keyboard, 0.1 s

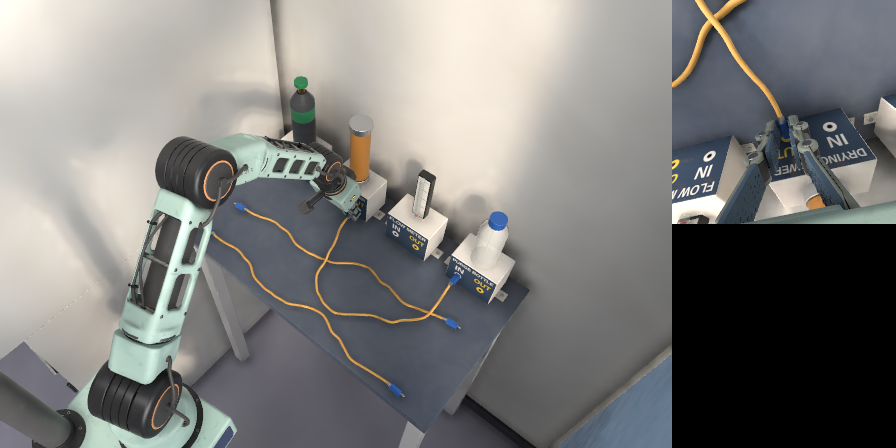R 32 1115 831, 23 93 27, -76 0 65, 14. Base. Camera 1167, 0 82 58, 100 0 0

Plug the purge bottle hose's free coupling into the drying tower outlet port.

> d3 r1 w3 x14
